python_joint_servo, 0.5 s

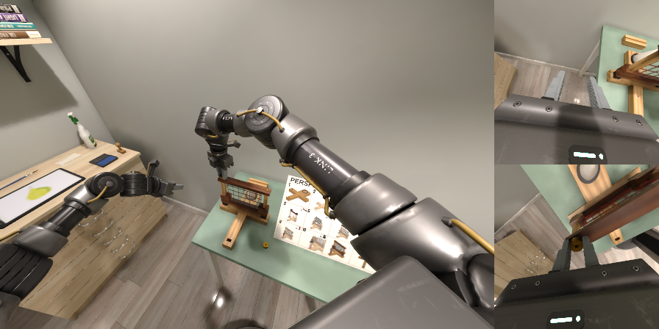R joints 101 -1 -131 46 -65 35 26, 675 -142 1016, 0 0 -100, -90 -43 0, 23. L joints 65 19 -63 67 -48 -19 -112, 732 62 979, 50 -51 -70, -71 -71 0, 43. Torso joints 816. Base. Head -23 39. Camera 129 -33 1523, 71 -30 -63, -39 -92 0
right.servo_j([1.755, -0.024, -2.294, 0.810, -1.133, 0.619, 0.461])
right.gripper.move(0.023)
left.servo_j([1.129, 0.331, -1.092, 1.172, -0.839, -0.336, -1.956])
left.gripper.move(0.043)
torso.move(0.816)
base.move(0.000, 0.000, 0.000)
head.move(-0.398, 0.683)

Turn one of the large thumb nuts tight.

right.servo_j([1.717, -0.027, -2.187, 0.729, -1.248, 0.554, 0.776])
right.gripper.move(0.000)
left.servo_j([1.129, 0.331, -1.092, 1.173, -0.839, -0.337, -1.955])
base.move(0.000, 0.000, 0.001)
